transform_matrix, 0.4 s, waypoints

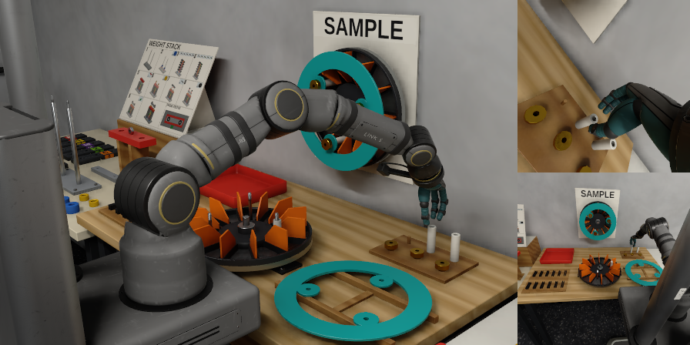R 691 -46 890, 0 0 -100, 98 18 0, 30, tips 12 18 105, 18 61 105, 3 60 105. Base. Camera -383 -813 1430, 59 74 -31, 78 -63 -4
matrix: -0.182 0.983 -0.003 0.691 0.983 0.182 -0.001 -0.046 0.000 -0.003 -1.000 0.890; gripper: 0.030; thumb: 0.012 0.018 0.105; index: 0.018 0.061 0.105; middle: 0.003 0.060 0.105
base: 0.000 0.000 0.000

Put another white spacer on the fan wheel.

matrix: -0.181 0.983 -0.003 0.691 0.983 0.181 -0.001 -0.045 0.000 -0.003 -1.000 0.867; thumb: 0.012 0.017 0.105; index: 0.017 0.061 0.105
